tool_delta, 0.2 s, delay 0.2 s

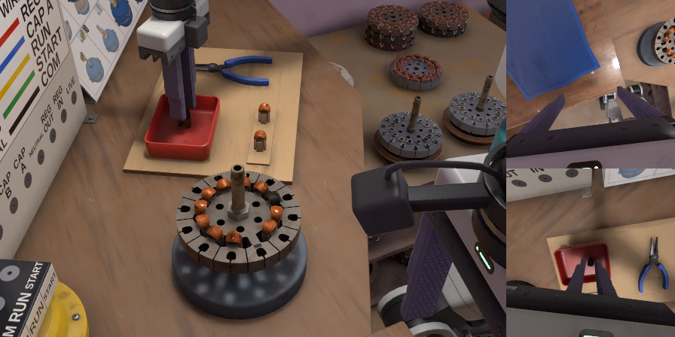R -113 567 755, 0 100 0, 40 0 92, 23. L 143 393 196, 0 100 0, -19 0 98, 128. Camera 1401, 0 68 73, 100 0 0

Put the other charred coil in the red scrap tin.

R471479449500500514500 L500500500
